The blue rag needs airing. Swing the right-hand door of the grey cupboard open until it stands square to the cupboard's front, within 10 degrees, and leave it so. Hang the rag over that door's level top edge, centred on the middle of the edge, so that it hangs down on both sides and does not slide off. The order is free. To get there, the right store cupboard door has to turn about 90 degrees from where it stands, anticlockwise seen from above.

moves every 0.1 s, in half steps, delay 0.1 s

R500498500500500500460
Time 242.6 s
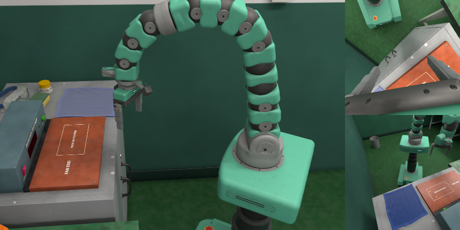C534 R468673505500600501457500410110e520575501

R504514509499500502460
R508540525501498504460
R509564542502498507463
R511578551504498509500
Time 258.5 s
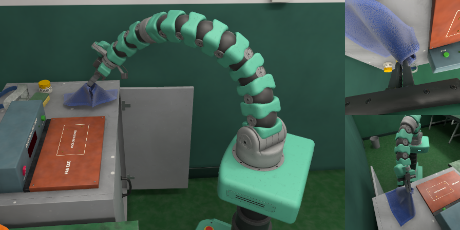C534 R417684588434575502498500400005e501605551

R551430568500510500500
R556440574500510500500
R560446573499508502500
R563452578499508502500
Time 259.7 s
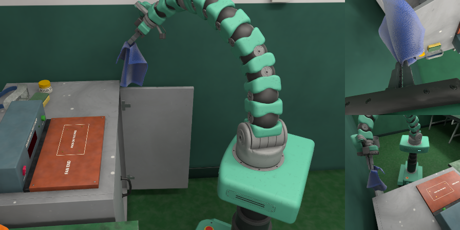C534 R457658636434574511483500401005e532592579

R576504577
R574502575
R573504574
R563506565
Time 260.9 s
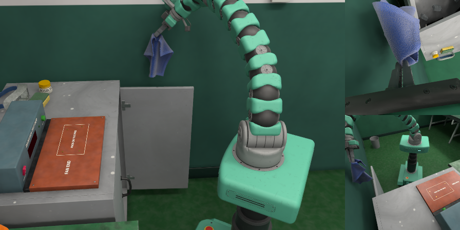C534 R483660664434574511483500401005e552600602

R500552500501498498500
R501574498501496498500
R501580496501494498500
R501584496499496498500
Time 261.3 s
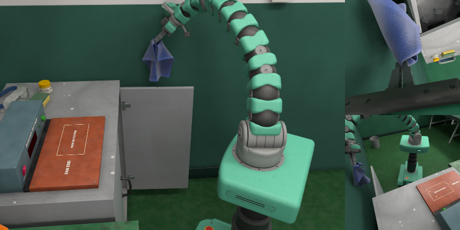C534 R483670664434574510485500401005e551604604

R502580492499496496500
R503574474501496496500
R503566453501494498500
R502546432501494498500
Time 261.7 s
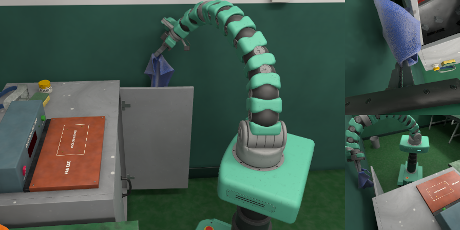C534 R483687661435575507489500401005e549612606

R506530421499494496500
R504518412499494496500e482470453
R503520416497494495500e487476459
R501528421499494496500
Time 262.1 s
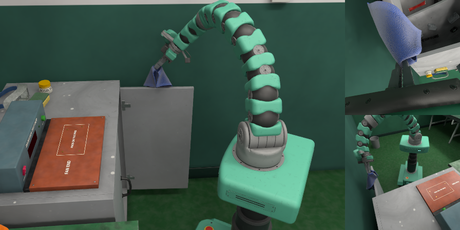C534 R484695648435576506492501400005e545609597

R503538430499492496500
R502554442
R502560457499494496500
R503568466499494496500
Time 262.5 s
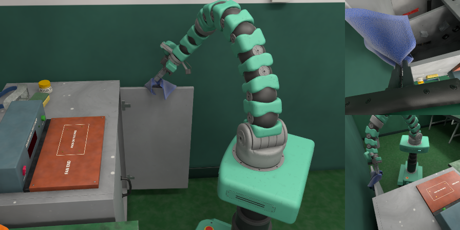C534 R485705631437577502497500400005e543609592

R503568474499494498500
R502564486
R501558496
R501552504
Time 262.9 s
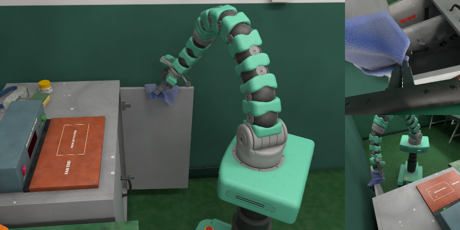C534 R485720625438578499500499400005e541617595

R500546506
R501528504
hold
R500496500
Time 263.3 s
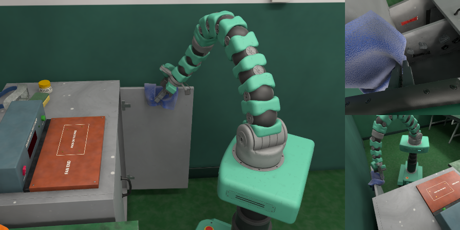C534 R485730626438579499500499400005e541625600

hold
hold
hold
R502496501500500500536
